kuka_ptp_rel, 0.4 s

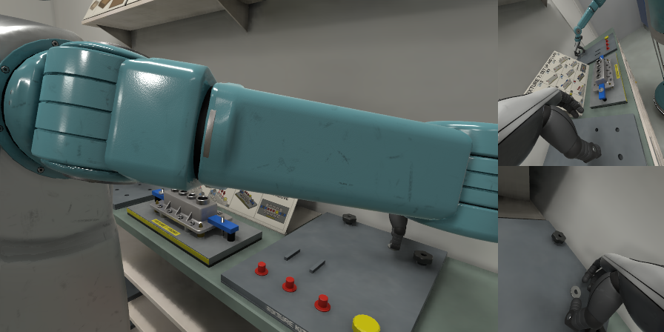R joints 82 63 -86 74 79 -42 12, 600 -451 33, 0 1 -100, 100 6 0, 21, tips 17 21 106, 16 73 108, 6 43 74. L joints 76 69 -48 94 109 -84 -42, 476 348 205, 0 0 -100, -40 91 0, 65, tips 15 -7 125, 21 -87 125, 4 -87 125. Torso joints 292. Base. Camera -76 -456 355, 84 49 -25, 51 -86 4

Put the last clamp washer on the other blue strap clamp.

R: PTP_REL {A1 -0.33, A2 -0.43, A3 0.02, A4 -0.78, A5 0.24, A6 0.37, A7 -0.44}
R: GRIP(22.0)
L: PTP_REL {A1 0.00, A2 -0.03, A3 -0.01, A4 -0.05, A5 -0.01, A6 0.00, A7 -0.03}
L: GRIP(64.7)
